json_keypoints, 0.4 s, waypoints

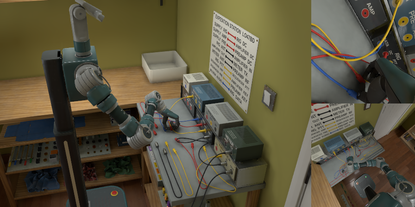R 483 -32 3, -6 -36 -93, 100 -1 -6, 3, tips 17 33 107, 18 59 108, 7 43 74, -9 40 66, -21 39 60. Base. Camera 72 -1411 1031, 19 84 -51, 97 -23 -1
{"arm": {"points": [490.0, 11.7, 114.3, 471.8, -31.9, 3.4, 494.6, -32.1, 2.0], "thumb": [17.4, 33.3, 106.7], "index": [18.4, 58.7, 108.3], "middle": [6.7, 43.5, 73.9], "ring": [-9.5, 40.0, 65.5], "little": [-20.9, 39.0, 59.8]}, "base": [0.0, 0.0, 0.000]}

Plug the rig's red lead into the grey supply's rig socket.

{"arm": {"points": [481.3, -20.3, 113.8, 462.0, -62.9, 2.9, 481.9, -64.4, 1.8], "thumb": [18.3, 41.5, 102.9], "index": [20.3, 48.4, 103.5], "middle": [6.7, 43.5, 70.9], "ring": [-9.5, 40.0, 62.5], "little": [-20.9, 39.1, 56.8]}, "base": [0.2, 0.0, 0.000]}
